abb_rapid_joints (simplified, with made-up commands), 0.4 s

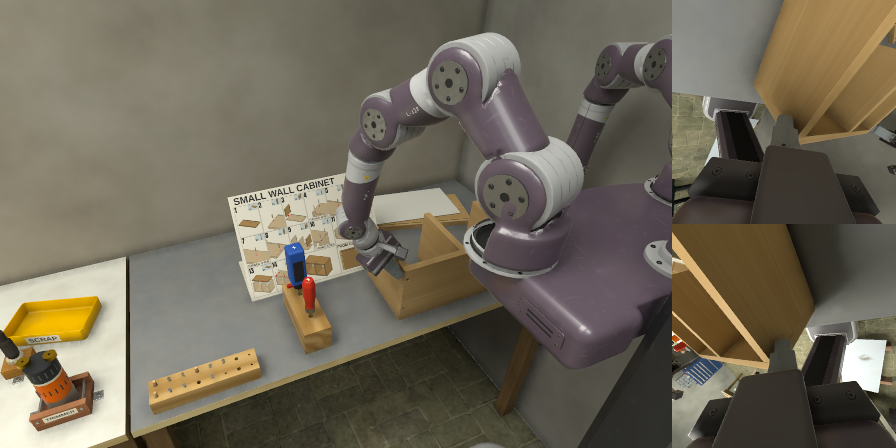R joints 22 61 32 80 57 36 -63, 392 -206 966, -2 54 -84, -24 -82 -52, 0. L joints 20 43 70 53 54 39 -54, 382 182 965, 0 -54 -84, 27 -81 52, 0. Torso joints 962. Base. Camera -297 594 1659, 77 -29 -57, -36 -93 -2
T_ROB_R: MoveAbsJ [22.3,61.2,31.6,80.5,56.6,35.9,-63.3], v10, fine, tool0;
T_ROB_R: g_MoveTo 0.0;
T_ROB_L: MoveAbsJ [19.6,42.6,70.3,53.3,54.0,39.2,-54.2], v10, fine, tool0;
T_ROB_L: g_MoveTo 0.0;
Set_torso [962.3];
Set_base [0.0,0.0,0.0];

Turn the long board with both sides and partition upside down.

T_ROB_R: MoveAbsJ [21.8,61.7,32.0,79.9,57.7,35.9,-64.0], v10, fine, tool0;
T_ROB_L: MoveAbsJ [19.0,43.4,70.4,52.8,54.6,39.1,-54.1], v10, fine, tool0;
Set_base [-0.2,0.0,0.0];
